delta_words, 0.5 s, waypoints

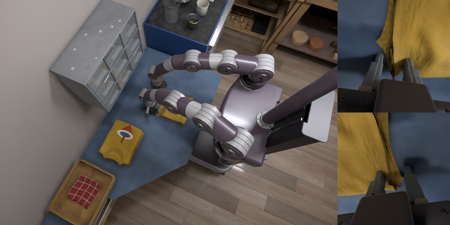R -48 1179 560, 17 98 -10, -91 20 37, 37. L -83 1178 424, 21 98 -6, 90 -21 -37, 38. Base. Camera 1957, 0 94 33, 100 0 0

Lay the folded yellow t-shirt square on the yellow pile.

R right 5 near 1 tipright 1 close 11 L right 6 down 1 near 3 tipnear 1 tipright 3 close 12
